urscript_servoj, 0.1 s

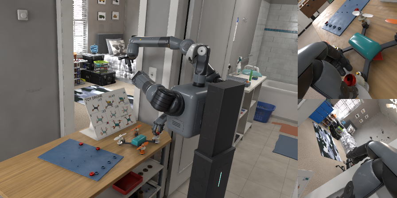R joints 142 21 -134 58 -75 70 -110, 685 -27 470, 24 -36 -90, 86 -36 37, 96, tips 17 -13 122, 29 106 123, 6 107 125, -18 107 121. L joints 101 7 -108 83 -76 92 2, 359 -51 88, 2 0 -100, 5 -100 1, 33, tips 17 -22 124, 26 -72 125, 6 -71 125, -13 -40 67. Torso joints 635. Base. Camera -689 1024 828, 70 -64 -32, -65 -75 8
servoj([2.4702, 0.3726, -2.3311, 1.0176, -1.3175, 1.2271, -1.9193]) # right
rq_move(0) # right
set_thumb([0.017, -0.013, 0.122]) # right
set_index([0.029, 0.106, 0.123]) # right
set_middle([0.006, 0.107, 0.125]) # right
set_ring([-0.018, 0.107, 0.121]) # right
servoj([1.7700, 0.1308, -1.8854, 1.4478, -1.3200, 1.5975, 0.0287]) # left
rq_move(167) # left
set_thumb([0.017, -0.022, 0.124]) # left
set_index([0.026, -0.072, 0.125]) # left
set_middle([0.006, -0.071, 0.125]) # left
set_ring([-0.013, -0.040, 0.067]) # left
set_torso([0.635])
set_base([0.000, 0.000, 0.0000])

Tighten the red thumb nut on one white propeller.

servoj([2.4696, 0.3712, -2.3308, 1.0157, -1.3170, 1.2282, -1.9200]) # right
set_index([0.029, 0.106, 0.124]) # right
servoj([1.6791, 0.1861, -1.8665, 1.3567, -1.1588, 1.6013, 0.2926]) # left
set_base([0.000, 0.000, 0.0003])
